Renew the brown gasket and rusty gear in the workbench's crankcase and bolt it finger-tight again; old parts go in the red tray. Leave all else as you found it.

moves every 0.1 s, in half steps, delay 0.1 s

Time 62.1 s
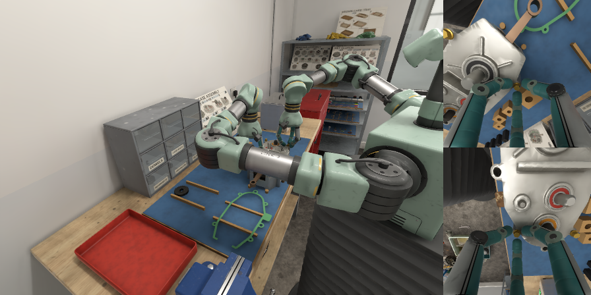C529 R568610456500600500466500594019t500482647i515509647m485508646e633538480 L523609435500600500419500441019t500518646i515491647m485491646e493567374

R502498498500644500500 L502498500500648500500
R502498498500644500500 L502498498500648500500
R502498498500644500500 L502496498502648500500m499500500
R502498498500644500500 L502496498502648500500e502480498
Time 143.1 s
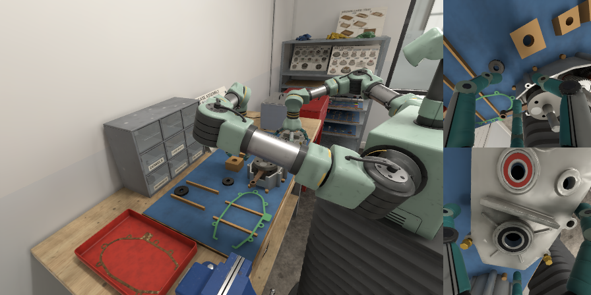C529 R584633500501600502571500430142t500401636i586549635m415549636e651555489 L515607439500600501545500589059t500538647i533481647m467481647e494549369

L603446548500490500500
L602462542500490500500
L600480534500490500500
L597492528500490498500
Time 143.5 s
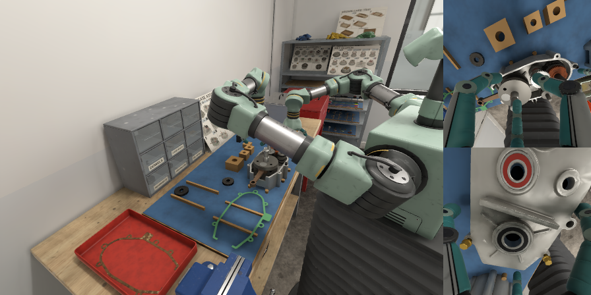C529 R584633500501600501571500430142t500401636i586549635m415549636e651555489 L534598448500600500539500592059t500538647i533481647m467481647e505541384

L579500519500492498500
L555500511500494498500
L530498504
hold
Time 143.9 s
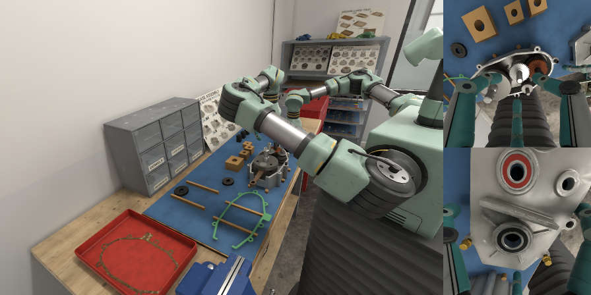C529 R584634500501600501571500430142t500401636i586549635m415549636e651555489 L545598452500600500535500594059t500538647i533481647m467481647e510542390

hold
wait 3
L498498496
hold
L498500496
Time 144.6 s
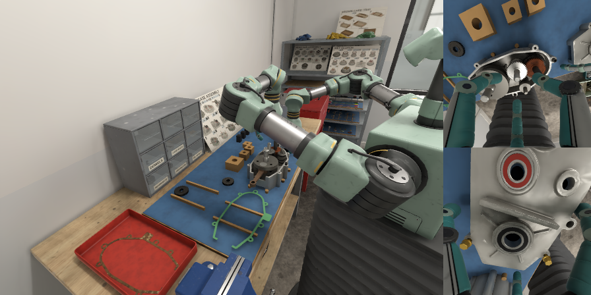C529 R584633500501600501571500430142t500401636i586549635m415549636e651555489 L546598452501600500535500594059t500538647i533481647m467481647e510542391

hold
hold
hold
L500510498
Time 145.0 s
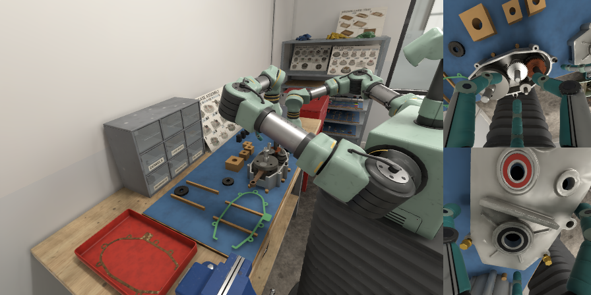C529 R584633500501600501571500430142t500401636i586549635m415549636e651555489 L546598452501600500535500594059t500538647i533481647m467481647e510542390

L500524498
L498548498500498502500
L498562498
L498564498
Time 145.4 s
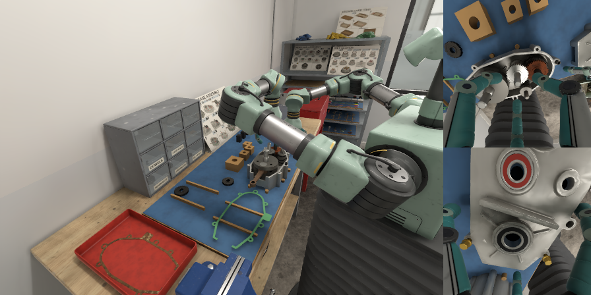C529 R584633500501600501571500430142t500401636i586549635m415549636e651555489 L546603452500600500534500594059t500538647i533481647m467481647e509544391

L500554498
L500542498502500500500
L502532496
L500520496
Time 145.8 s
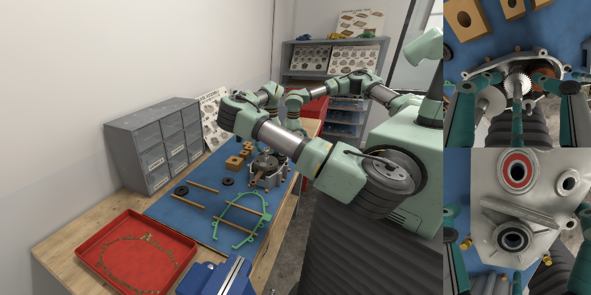C529 R584634500501600501571500430142t500401636i586549635m415549636e651555489 L545613452500600500534500594059t500538647i533481647m467481647e508550392

hold
hold
hold
Lt500495500i496502500m504502500
L502496498t500487500i490506500m510506500
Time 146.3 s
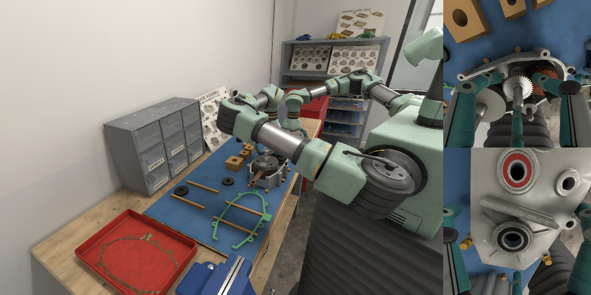C529 R584633500501600501571500430142t500401636i586549635m415549636e651555489 L545615452500600500534500594059t500538647i533481647m467481647e507552392

Lt500487500i490506500m510506500
Lt500495500
Lt500497497i497502498m505503497
Lt500492496i492505496m510507495
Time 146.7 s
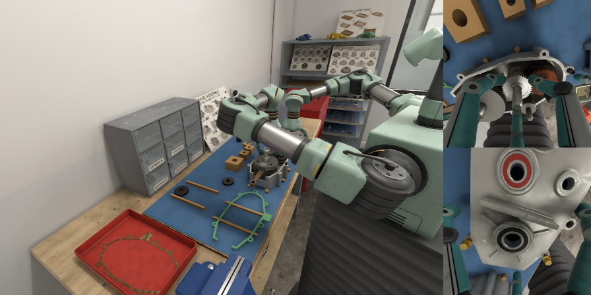C529 R584633500501600501571500430142t500401636i586549635m415549636e651555489 L546615452500600500534500594046t500530648i526485647m473484648e508552392

Lt500489495i488506494m513509494
hold
Lm512508495
hold
